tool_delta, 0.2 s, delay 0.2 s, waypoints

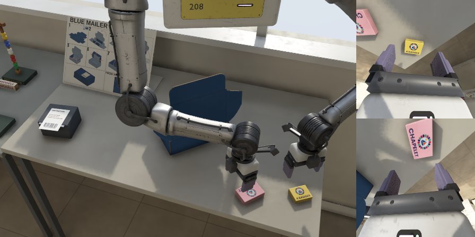R 174 899 684, -1 100 1, 44 2 -90, 81. L 374 898 711, 0 100 0, 97 0 25, 86. Base. Camera 1778, -1 69 73, 100 2 0

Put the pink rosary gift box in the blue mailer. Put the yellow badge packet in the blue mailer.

R537522505500500500500 L467498506500500501500 B500500500
